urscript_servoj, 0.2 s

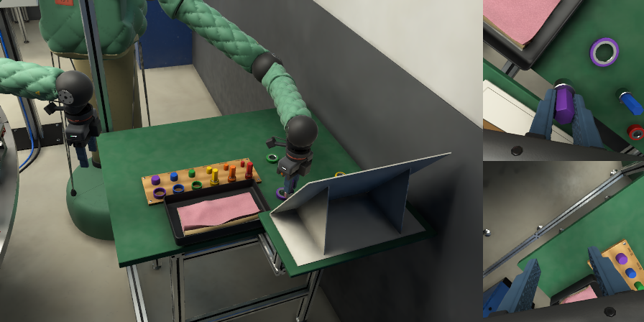R joints 86 15 -90 90 86 -89 -8, 776 136 1012, 0 0 -100, -99 12 0, 59. L joints 35 56 -20 78 59 -100 44, 783 716 900, 1 0 -100, -69 73 -1, 20. Torso joints 725. Base. Camera 1693 437 1771, -76 10 -64, 7 99 7
servoj([1.5009, 0.2570, -1.5667, 1.5716, 1.4943, -1.5460, -0.1384]) # right
rq_move(117) # right
servoj([0.6109, 0.9837, -0.3556, 1.3570, 1.0246, -1.7530, 0.7681]) # left
rq_move(208) # left
set_torso([0.725])
set_base([0.000, 0.000, 0.0000])

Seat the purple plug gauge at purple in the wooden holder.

servoj([1.5000, 0.2571, -1.5673, 1.5719, 1.4933, -1.5450, -0.1383]) # right
servoj([0.5933, 0.9846, -0.3557, 1.4409, 1.0397, -1.7804, 0.8403]) # left
rq_move(231) # left
set_torso([0.726])
set_base([0.000, 0.000, -0.0004])
